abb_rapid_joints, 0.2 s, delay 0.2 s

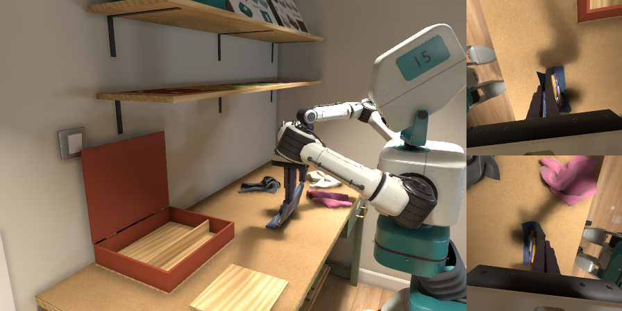R joints 125 37 -112 97 119 -85 -37, 455 -169 160, 0 4 -100, -100 -1 0, 2. L joints 114 8 -101 82 115 -85 -19, 452 -18 136, 0 -3 -100, 100 1 0, 7. Torso joints 256. Base. Camera 30 1109 596, 49 -83 -25, -86 -51 -1
T_ROB_R: MoveAbsJ [125.4,36.9,-112.4,97.3,118.9,-85.4,-36.6], vmax, fine, tool0;
T_ROB_R: g_MoveTo 1.8;
T_ROB_L: MoveAbsJ [114.1,8.4,-101.0,81.6,115.3,-85.0,-19.0], vmax, fine, tool0;
T_ROB_L: g_MoveTo 6.8;
Set_torso [255.7];
Set_base [0.0,0.0,0.0];

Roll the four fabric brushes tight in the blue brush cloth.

T_ROB_R: MoveAbsJ [125.4,36.1,-111.9,95.3,119.4,-86.5,-37.5], vmax, fine, tool0;
T_ROB_R: g_MoveTo 0.0;
T_ROB_L: MoveAbsJ [114.3,8.1,-100.4,80.0,115.6,-86.1,-20.4], vmax, fine, tool0;
T_ROB_L: g_MoveTo 6.9;
